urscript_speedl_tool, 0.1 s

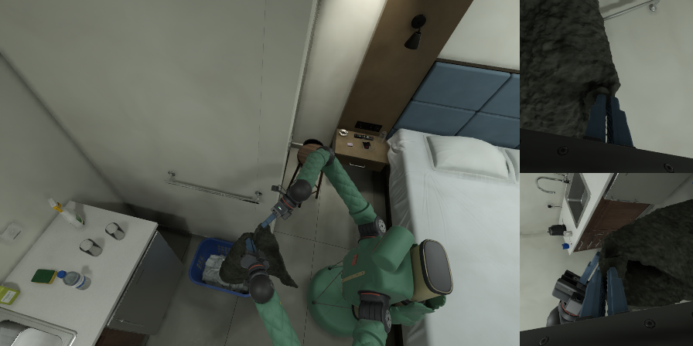R 56 952 430, -67 58 -46, 32 79 53, 5. L -7 998 370, -23 31 92, -75 -66 4, 4. Camera 2362, 3 81 59, 100 -4 0

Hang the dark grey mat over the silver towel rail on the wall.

speedl(in_tool([0.000, 0.000, 0.000, 0.00, 0.00, 0.00]), a=5) # right
rq_move(253) # right
speedl(in_tool([0.006, -0.004, 0.001, 0.03, 0.02, -0.02]), a=5) # left
rq_move(152) # left
